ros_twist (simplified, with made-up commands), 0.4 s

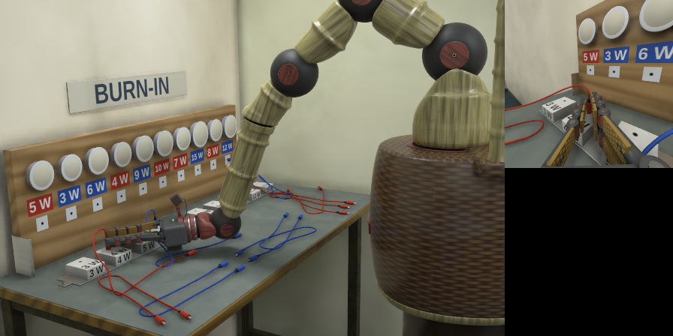R 819 10 835, 94 33 -8, 33 -94 3, 10. Base. Camera 238 1284 1309, 17 -96 -22, -98 -17 -3

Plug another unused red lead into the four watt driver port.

twist: {linear: {x: -0.001, y: 0.000, z: -0.001}, angular: {x: 0.00, y: 0.00, z: 0.00}}
gripper: {position: 0.020}
cmd_vel: {linear: {x: 0.000, y: 0.000}, angular: {z: 0.000}}
